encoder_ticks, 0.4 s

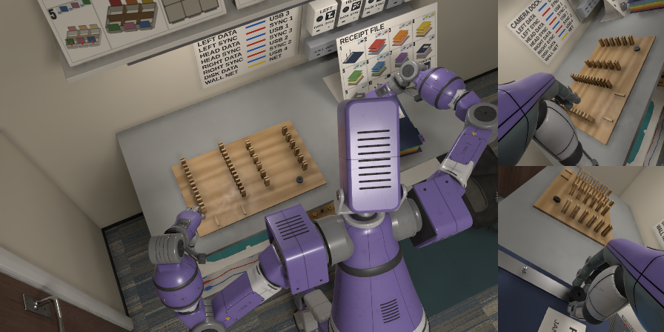R joints 128 62 -110 79 -47 66 100, 524 -305 90, 0 0 -100, 12 99 0, 18, tips 16 31 124, 23 66 126, 6 62 126, -11 44 56. L joints 6 55 85 126 108 -116 -14, 240 420 255, 0 0 -100, -86 50 0, 96, tips 15 12 123, 21 -106 124, 4 -106 125, -13 -107 122. Torso joints 356. Base. Camera -198 367 1432, 45 -12 -89, -32 -95 -4
3509,2757,791,2948,1517,2797,3183,18,16,31,124,23,66,126,6,62,126,-11,44,56,2115,2677,3018,3485,3275,734,1886,96,15,12,123,21,-106,124,4,-106,125,-13,-107,122,356,0,0,2048

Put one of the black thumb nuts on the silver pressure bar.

3462,2551,814,2687,1493,3169,2675,28,16,26,124,23,69,126,6,69,125,-10,40,63,2115,2676,3017,3485,3275,734,1885,96,15,12,123,21,-106,124,4,-106,125,-13,-107,122,357,0,0,2048
